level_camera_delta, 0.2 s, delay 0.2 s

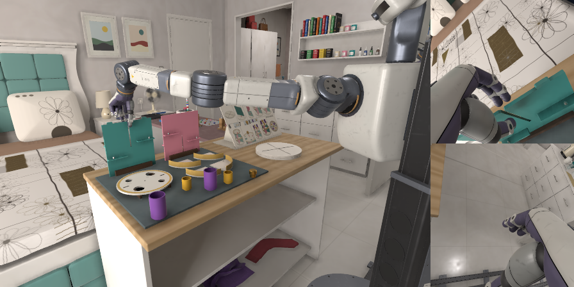R 864 101 1139, 0 100 0, -19 0 98, 96, tips 15 -12 123, 21 106 124, 4 106 125, -13 107 122, -28 104 102. L -354 192 948, 0 100 0, 66 0 -75, 24, tips 15 -27 124, 24 -66 125, 7 -67 125, -10 -40 66, -22 -39 59. Base. Camera 403, -1 29 96, 100 3 0

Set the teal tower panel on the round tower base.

R500500500 L500509500500500500501t500500500i500499500m500500500r500500500l500500500
